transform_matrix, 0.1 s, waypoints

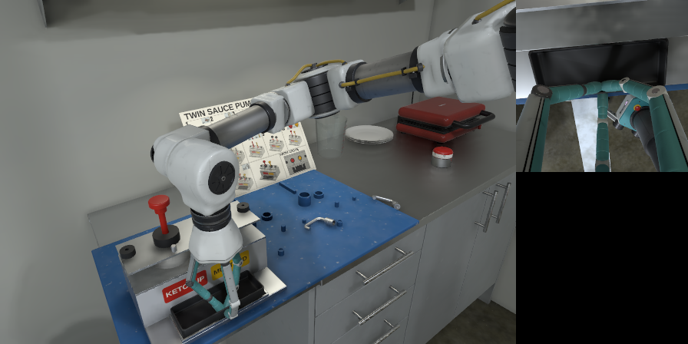R 461 -240 40, 0 -7 -100, -100 5 -1, 0, tips 0 -6 199, 5 1 199, -6 5 199. Base. Camera 381 203 525, 1 -90 -43, -100 2 -6
matrix: -0.046 -0.999 0.003 0.461 -0.997 0.046 -0.067 -0.240 0.067 -0.006 -0.998 0.040; gripper: 0.000; thumb: 0.000 -0.006 0.199; index: 0.005 0.001 0.199; middle: -0.006 0.005 0.199
base: 0.000 0.000 0.000

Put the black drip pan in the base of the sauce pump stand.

matrix: -0.047 -0.999 0.016 0.461 -0.997 0.046 -0.061 -0.240 0.060 -0.019 -0.998 0.038; gripper: 0.007; thumb: 0.000 0.007 0.194; index: -0.011 -0.006 0.191; middle: 0.009 -0.007 0.192
base: 0.000 0.000 0.001
